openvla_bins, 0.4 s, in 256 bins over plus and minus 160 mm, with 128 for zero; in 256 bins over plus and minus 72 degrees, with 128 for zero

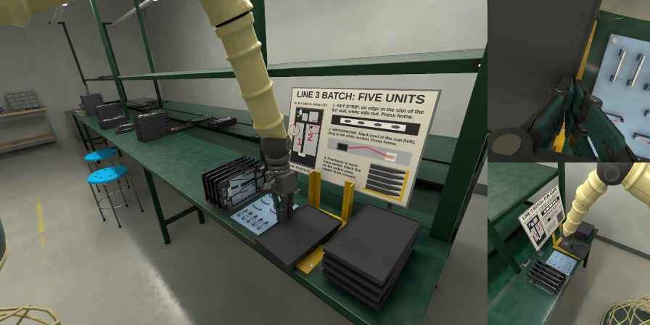R 131 164 724, 17 94 30, -59 -15 79, 3. Camera 503, -9 -91 -41

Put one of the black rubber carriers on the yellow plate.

134 131 134 128 128 127 1
